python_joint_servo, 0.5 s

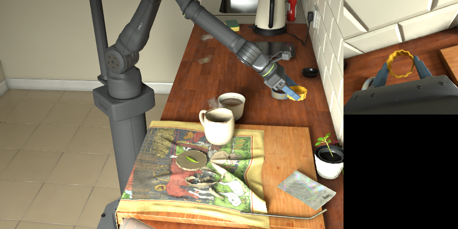R joints -24 40 81 -126 -19 -66, 672 348 81, 55 53 -64, 69 -72 0, 66. Camera 1564 -779 849, -71 47 -52, 58 81 -6
arm.servo_j([-0.411, 0.695, 1.405, -2.202, -0.331, -1.144])
arm.gripper.move(0.066)

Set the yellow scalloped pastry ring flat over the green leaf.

arm.servo_j([-0.263, 0.546, 1.452, -2.300, -0.462, -1.085])
arm.gripper.move(0.057)
